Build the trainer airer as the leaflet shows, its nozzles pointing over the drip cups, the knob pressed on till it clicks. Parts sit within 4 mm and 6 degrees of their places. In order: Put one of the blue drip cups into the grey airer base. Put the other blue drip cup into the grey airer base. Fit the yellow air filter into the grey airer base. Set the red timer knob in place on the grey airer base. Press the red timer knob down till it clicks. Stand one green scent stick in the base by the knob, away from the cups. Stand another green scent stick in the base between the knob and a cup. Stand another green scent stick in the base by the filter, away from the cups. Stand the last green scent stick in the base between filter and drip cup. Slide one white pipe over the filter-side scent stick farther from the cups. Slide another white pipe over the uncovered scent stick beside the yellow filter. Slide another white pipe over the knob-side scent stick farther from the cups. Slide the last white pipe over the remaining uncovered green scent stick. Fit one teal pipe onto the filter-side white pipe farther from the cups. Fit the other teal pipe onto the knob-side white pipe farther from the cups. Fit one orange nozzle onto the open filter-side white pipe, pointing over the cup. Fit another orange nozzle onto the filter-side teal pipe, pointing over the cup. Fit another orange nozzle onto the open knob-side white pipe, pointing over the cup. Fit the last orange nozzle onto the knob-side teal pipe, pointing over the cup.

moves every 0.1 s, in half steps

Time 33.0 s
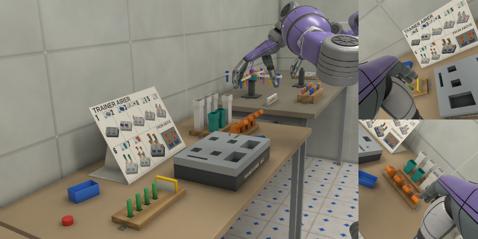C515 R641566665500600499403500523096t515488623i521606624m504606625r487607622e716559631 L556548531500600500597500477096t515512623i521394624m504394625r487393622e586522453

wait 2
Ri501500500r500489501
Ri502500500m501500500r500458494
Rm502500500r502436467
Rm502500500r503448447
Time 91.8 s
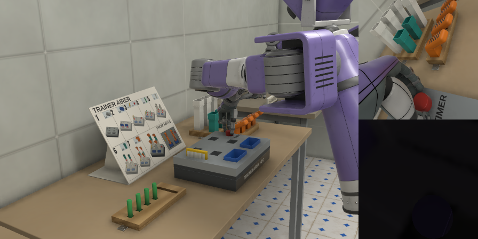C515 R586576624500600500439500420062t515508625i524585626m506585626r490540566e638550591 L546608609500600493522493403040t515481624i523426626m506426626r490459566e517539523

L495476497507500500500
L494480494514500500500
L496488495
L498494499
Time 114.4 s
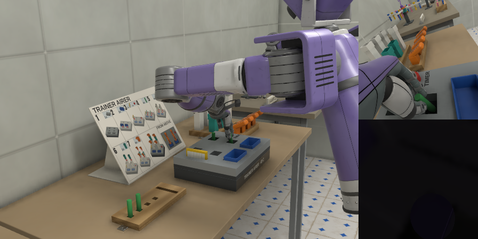C515 R586576624500600500439500420062t515508625i524585626m506585626r490540566e638550591 L543608588522597509484512402004t515463624i524443626m506446625r490457556e492540499

L496504499
hold
L498500499498500503500
L504500501498500511500
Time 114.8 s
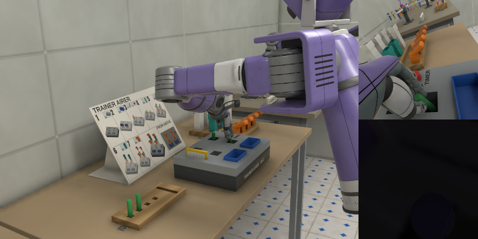C515 R586576624500600500439500420062t515508625i524585626m506585626r490540566e638550591 L543608588520598508484511402004t515463624i524443626m506446625r490457556e492541499

L511502502495500518500
L515504503496500521500
L517506504496500521500
L512508503496500517500
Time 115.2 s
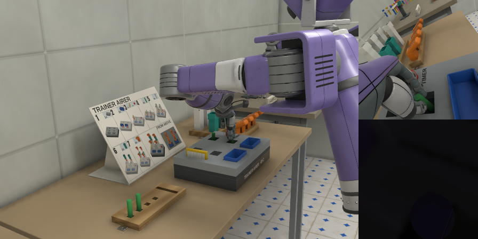C515 R586576624500600500439500420062t515508625i524585626m506585626r490540566e638550591 L545609589506600505482506402004t515463624i524443626m506446625r490457556e495540503

L508510503497500512500
hold
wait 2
Lt502489497i498509497m500504499
Lt501496499i499503499m500501500
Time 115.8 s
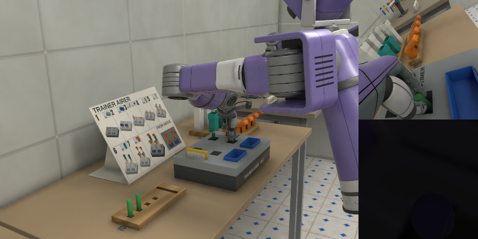C515 R586576624500600500439500420062t515508625i524585626m506585626r490540566e638550591 L545610589502600504482504402004t515463624i524443626m506446625r490457556e497540505

Lt500501500i500499500m500499500
Lt500501500i500498500
Lt500502500i500498500m500498500
Lt500502500i500498500m500497500
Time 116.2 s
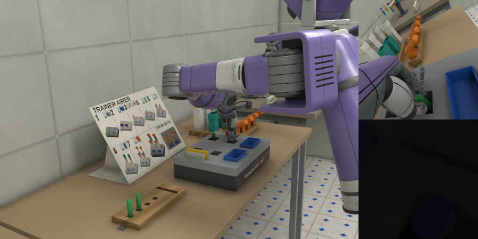C515 R586576624500600500439500420062t515508625i524585626m506585626r490540566e638550591 L546610589502600504482504402008t515466624i525440626m506445625r490457556e497540505

Lt500506500i500495500m500492500r500501502
Lt500505500i499495500m500492500r500501505
Lt500503500r500501505
Lt500501500i499499499r500501505
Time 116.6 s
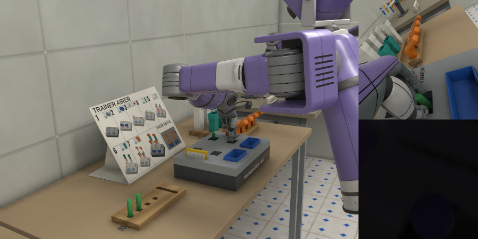C515 R586576624500600500439500420062t515508625i524585626m506585626r490540566e638550591 L546610589502600504482504402020t515471624i524435626m506436625r490458560e497540505

Lr500501505
Lr500501504
L500496500r500501503
L500478500r500501502
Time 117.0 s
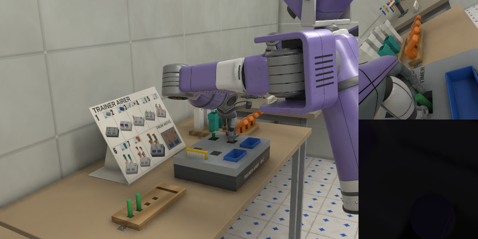C515 R586576624500600500439500420062t515508625i524585626m506585626r490540566e638550591 L546610589502600504482504402020t515471624i523435625m506436625r490459565e497540505

L498454496e492462497
L481432478500496500500
L461424453498494499500
L437452425498492499500
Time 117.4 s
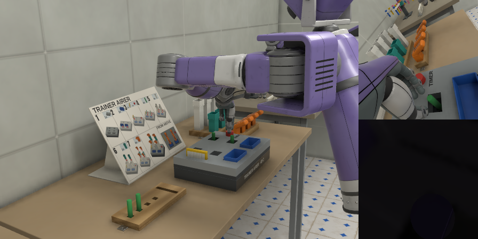C515 R586576625500600500439500420062t515508625i524585626m506585626r490540566e638550591 L542598584502600504485504401020t515471624i523435625m506436625r490460566e492531500

L422486407497490501500
L413508395497488501500e450494386
L415510397497488501500e459496380
L413510395497488501500e470496378
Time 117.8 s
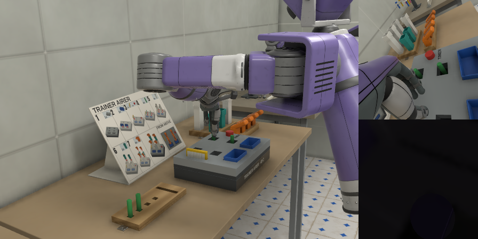C515 R586576624500600500439500420062t515508625i524585626m506585626r490540566e638550591 L525597565502600504492504400020t515471624i523435625m506436625r490460566e482530478

L411512394497486501500e479496372
L415510399497488501500e491498375
L413512396497488501500e501498370
L415510397497488501500e513498375
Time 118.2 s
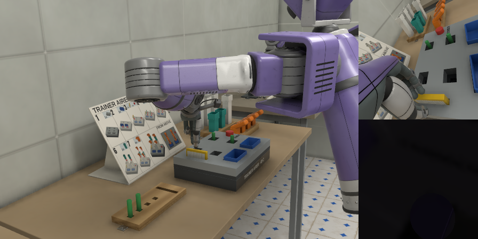C515 R586575624500600500439500420062t515508625i524585626m506585626r490540566e638550591 L507599543501600502501502400020t515471624i523435625m506436625r490460566e479529451

L413512396497488501500e522498378
L415510399497488501500
L415510399497488501500
L415510397497488501500
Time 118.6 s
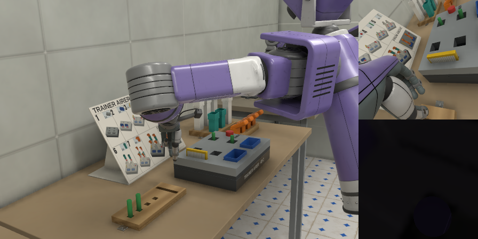C515 R586576624500600500439500420062t515508625i524585626m506585626r490540566e638550591 L489601522500600501510501401020t515471624i523435625m506436625r490460566e485530426

L415510397497488501500
L414510398499488502500
L417514403499488502500
L434526421497490501500
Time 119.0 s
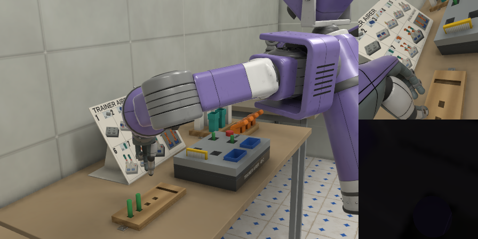C515 R586576624500600500439500420062t515508625i524585626m506585626r490540566e638550591 L471604501500600501519501402020t515471624i523435625m506436625r490460566e495532409

L452538445497494501500
L472552470
L485556486499498502500
L496554495
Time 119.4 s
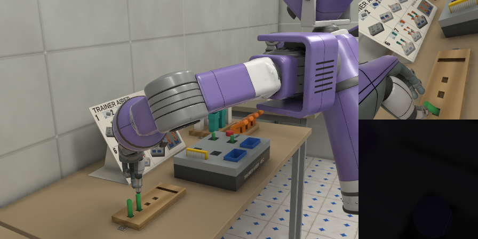C515 R586576624500600500439500420062t515508625i524585626m506585626r490540566e638550591 L464613493500600500522500402020t515471624i523435625m506436625r490460566e496532409

L501546498
L500528500
hold
L500502500
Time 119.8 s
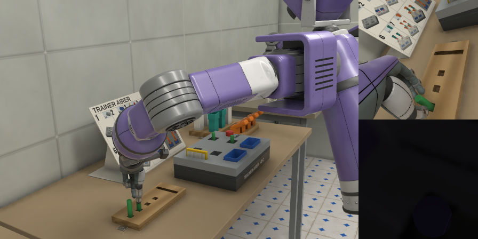C515 R586576624500600500439500420062t515508625i524585626m506585626r490540566e638550591 L464620493500600500522500402020t515471624i523435625m506436625r490460566e494532411

hold
Lt500498500i500501500m500502500
Lt500495500i500503500m500504500
Lm500504500
Lt500496500i500503500m500504500
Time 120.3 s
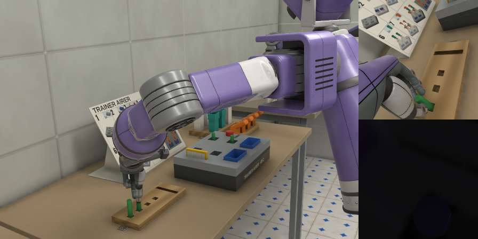C515 R586576624500600500439500420062t515508625i524585626m506585626r490540566e638550591 L464620493500600500522500402013t515467624i523438625m506439625r490460566e494532412

Lt500496500i500503500m500504500
Lt500496500i500503500m500504500
Lt500496500i500503500m500505500
Lt500501500i500504501m500499500
Lt500497499i500499500m500501499
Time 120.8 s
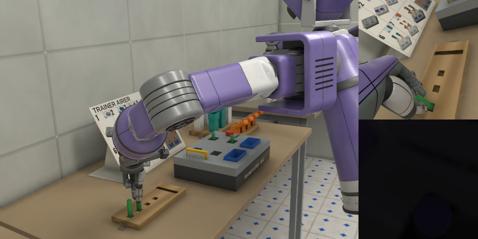C515 R586576624500600500439500420062t515508625i524585626m506585626r490540566e638550591 L464620493499600500522500402008t515465625i524441626m506443626r490460566e494532411

Lt501490497i499502499m500504498r500500498
Lt502483494i499504497m500508496r500500497
Lt501488496i499505498m500506497
L500496500i499506498m499506497r500500497
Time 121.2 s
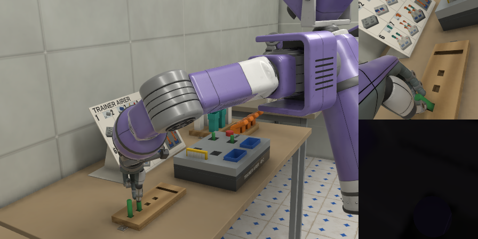C515 R586576624500600500439500420062t515508625i524585626m506585626r490540566e638550591 L464620493500600500522500402006t516462624i524440625m507443625r490460563e494532411

L500478500r500500497
L501454503
L511430519501504498500m500506498r500500497
L525420542502506497500
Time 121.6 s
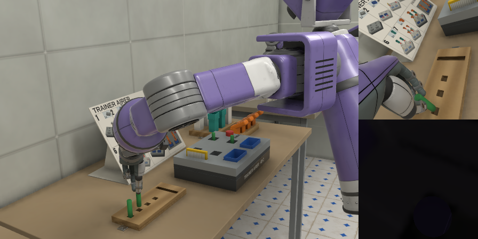C515 R586576624500600500439500420062t515508625i524585626m506585626r490540566e638550591 L465611494500600500521500402005t516462624i523440625m506443625r490460560e496532409

L540432574502510494500
L553450599503514492500t500490497m500505498r500499498
L559464610503518492500e451492571
L559466610504516493500e453484579
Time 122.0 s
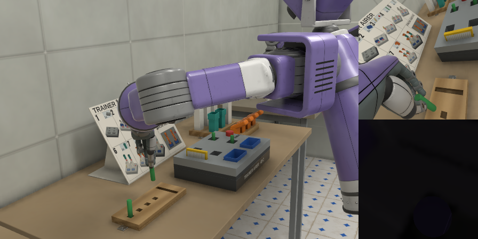C515 R586576624500600500439500420062t515508625i524585626m506585626r490540566e638550591 L475600512504600501512501401006t515463624i523441625m506443625r490459558e490531418

L563462613504516493500r500499499e455478590
L562464610504516493500
L560466609503516492500
L560466609504516491500r500499499
